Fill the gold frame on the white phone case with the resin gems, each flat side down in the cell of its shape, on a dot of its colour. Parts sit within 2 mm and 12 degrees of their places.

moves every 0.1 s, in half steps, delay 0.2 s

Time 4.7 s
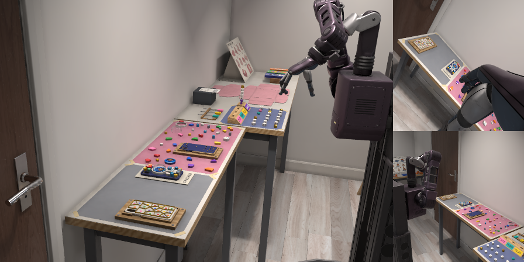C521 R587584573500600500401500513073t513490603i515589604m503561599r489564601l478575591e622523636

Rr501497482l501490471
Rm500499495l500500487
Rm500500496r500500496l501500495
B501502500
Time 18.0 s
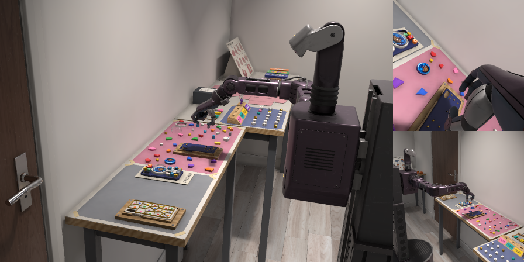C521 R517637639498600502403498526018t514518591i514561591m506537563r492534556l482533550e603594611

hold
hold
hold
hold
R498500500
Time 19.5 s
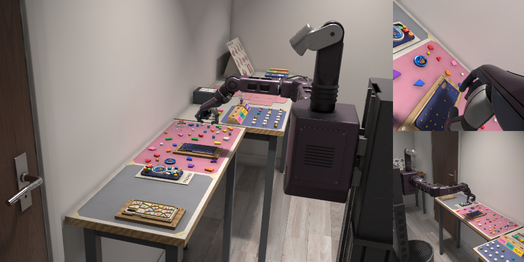C521 R521637648500600500404500527018t514518591i514561591m506537563r492534556l482533550e606594620

B499450500
B499446500
B499445500
B499446500
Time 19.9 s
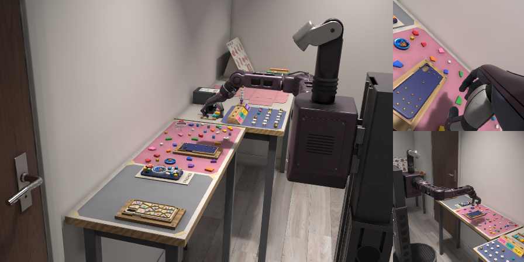C521 R527637669500600500404500527018t514518591i514561591m506537563r492534556l482533550e612594641

B499447500
B499450500
B499455500
B499461500
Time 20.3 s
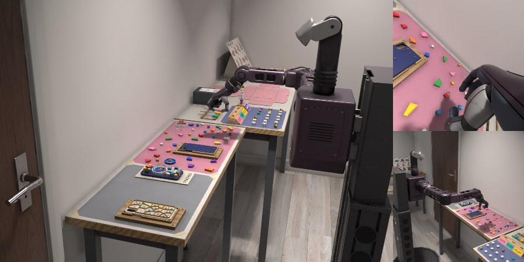C521 R534638692500600500404500527018t514518591i514561591m506537563r492534556l482533550e619594664

B499469500
B500477500
B500486500
hold
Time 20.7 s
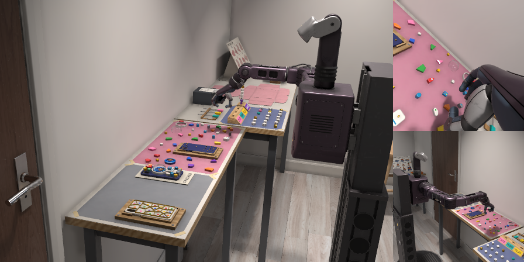C521 R538638706500600500404500527018t514518591i514561591m506537563r492534556l482533550e623594677

hold
Rt500501500i500499501 B500500500
R502500500500508500500t500503499i500497500
R505502507500518500500t501511496i501490496m500500498r500500498l500501499
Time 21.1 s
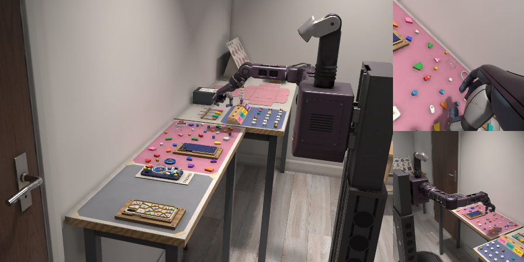C521 R538637706500600500404500527018t514518591i514560591m506537563r492534556l482533550e624594679

R508500510500532500500t500504499i500496499m500500499r500500499l501500500
R508498510500544500500t501510497i502491496m500500498r500500498l500500499
R510500512500554500500t500496502i499504502m500500501r500500501l500500501
R511506515500560500500
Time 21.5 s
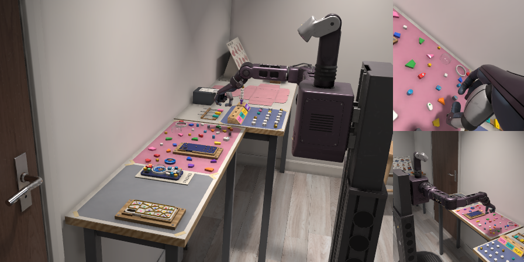C521 R540637709500600500412500547006t514526589i515553589m506537561r492534554l482533549e625594679

R513524515500562500500
R513542515500562500500
R513560515500562500500
R511572515500558500500
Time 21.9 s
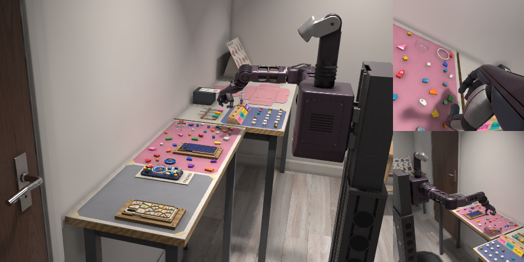C521 R543642712500600499440500580013t514522590i514557591m506537562r492534556l482533550e623594679

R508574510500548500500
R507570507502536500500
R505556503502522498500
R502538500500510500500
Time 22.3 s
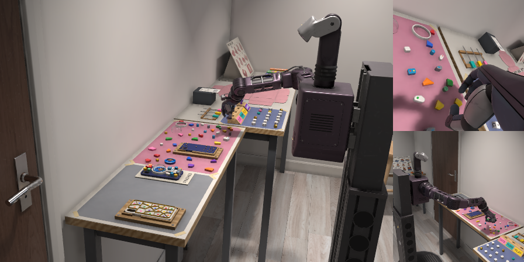C521 R545658715500600500472500596013t514521590i514558591m506537562r492534556l482533550e617597680

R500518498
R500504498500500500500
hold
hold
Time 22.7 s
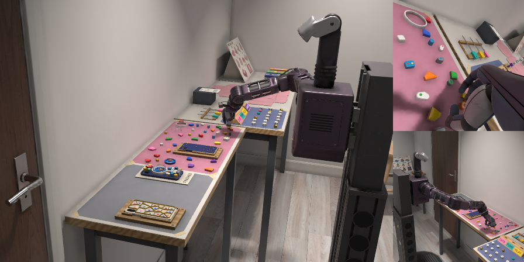C521 R545663715500600500476500597013t514521590i514558591m506537562r492534556l482533550e615598680

R500498492500498500500
R497498483500494500500
R495500473500490500500
R495500464500488500500
R496502469500492500500
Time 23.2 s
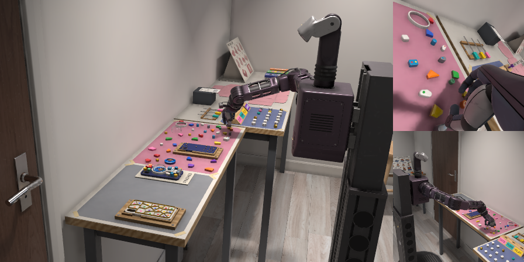C521 R545663712500600500472500596013t514521590i514558591m506537562r492534556l482533550e616598680

R496502479500494500500
R498502489
hold
hold
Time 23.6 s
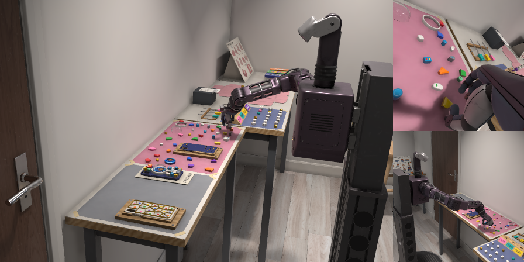C521 R544663708500600500468500595013t514521590i514558591m506537562r492534556l482533550e617598680

hold
R500516500
R500532500
R500532500
R500518500
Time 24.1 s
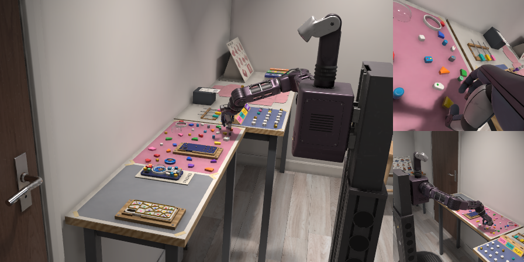C521 R544666708500600500468500595013t514521590i514558591m506537562r492534556l482533550e616599680

R500508498
hold
hold
hold
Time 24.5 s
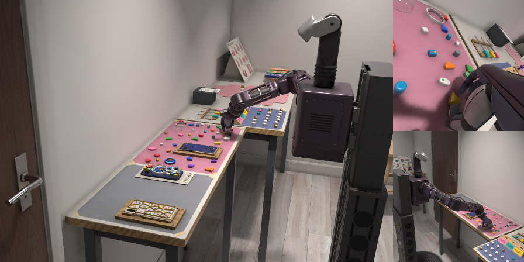C521 R544670708500600500468500595013t514521590i514558591m506537562r492534556l482533550e615600680

hold
R500502498
R500504498
R498504498
R498504498
R500506498
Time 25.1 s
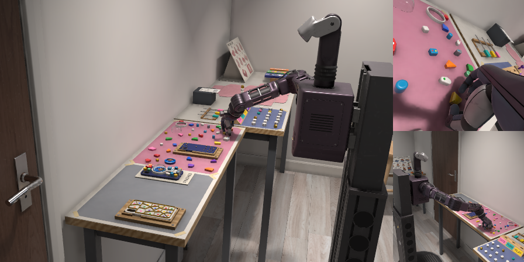C521 R544670708500600500467500595013t514521590i514558591m506537562r492534556l482533550e615600680

R500506498
R500504498
R500504498
R500504498
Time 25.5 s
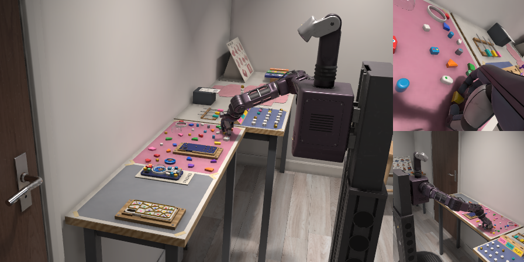C521 R544672708500600500467500595013t514521590i514558591m506537562r492534556l482533550e614600680

R500506498
R500498498i500500501
hold
hold
hold
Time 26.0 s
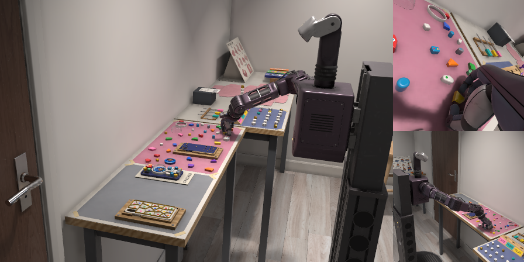C521 R544672708500600500467500595013t514521590i514557591m506537562r492534556l482533550e614600680

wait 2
Rt500505500i500495500
hold
Ri500495500
Ri500495500
Ri500495500
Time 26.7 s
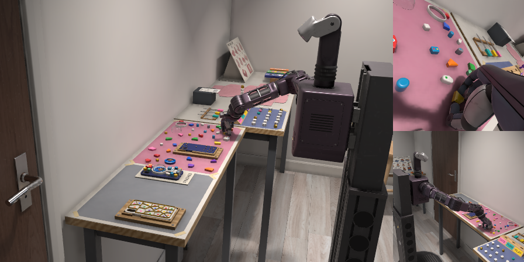C521 R544672708500600500468500595007t514525590i515553592m506537562r492534556l482533550e614600680

Rt500498499i500500499r500500499l500500499
Ri500501499m500500499
Rt500500499i500499499m500500498r500500498
Rt500502500l501500499
